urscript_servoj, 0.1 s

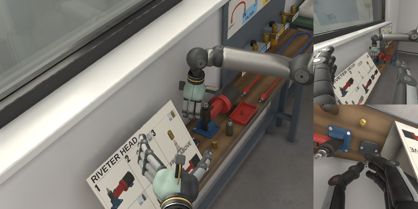R joints 28 -3 6 66 -43 -90 -59, 620 -165 149, 6 9 -99, -15 99 8, 7, tips 0 -12 145, 23 5 146, 0 12 148, -23 6 146. L joints -19 57 29 105 -60 47 116, 465 334 484, 41 -91 -7, -90 -39 -21, 126, tips 0 76 145, 23 -74 147, 0 -74 147, -23 -74 147. Torso joints 924. Base. Camera 190 906 1127, 37 -69 -62, -91 -42 -8
servoj([0.4893, -0.0541, 0.1028, 1.1478, -0.7571, -1.5713, -1.0272]) # right
rq_move(241) # right
set_thumb([0.000, -0.012, 0.145]) # right
set_index([0.023, 0.005, 0.146]) # right
set_middle([0.000, 0.012, 0.148]) # right
set_ring([-0.023, 0.006, 0.146]) # right
servoj([-0.3346, 0.9908, 0.5063, 1.8254, -1.0415, 0.8277, 2.0271]) # left
rq_move(0) # left
set_thumb([0.000, 0.076, 0.145]) # left
set_index([0.023, -0.074, 0.147]) # left
set_middle([0.000, -0.074, 0.147]) # left
set_ring([-0.023, -0.074, 0.147]) # left
set_torso([0.924])
set_base([0.000, 0.000, 0.0000])

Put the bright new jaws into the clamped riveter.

servoj([0.4654, -0.0720, 0.1284, 1.2360, -0.7084, -1.6389, -0.9405]) # right
rq_move(255) # right
set_thumb([0.000, -0.008, 0.144]) # right
set_middle([0.000, 0.004, 0.145]) # right
servoj([-0.3348, 0.9904, 0.5066, 1.8261, -1.0414, 0.8268, 2.0275]) # left
set_base([0.000, 0.000, 0.0001])
